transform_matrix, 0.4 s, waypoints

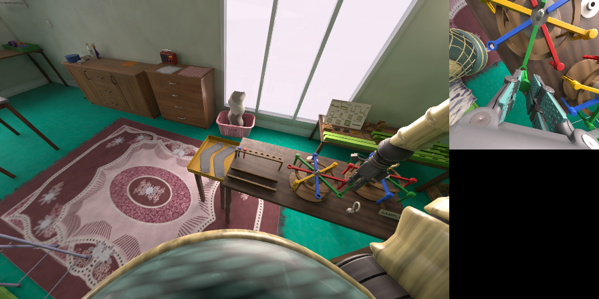R 418 -663 255, 1 -1 -100, 29 -96 2, 20. Base. Head -8 46. Camera 130 -12 871, 69 -10 -72, -14 -99 0
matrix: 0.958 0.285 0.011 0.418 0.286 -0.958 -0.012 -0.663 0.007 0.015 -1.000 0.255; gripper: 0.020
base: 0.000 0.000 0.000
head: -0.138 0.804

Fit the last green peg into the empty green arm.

matrix: 0.963 0.269 0.012 0.418 0.269 -0.963 -0.003 -0.658 0.011 0.007 -1.000 0.251; gripper: 0.000
head: -0.135 0.805
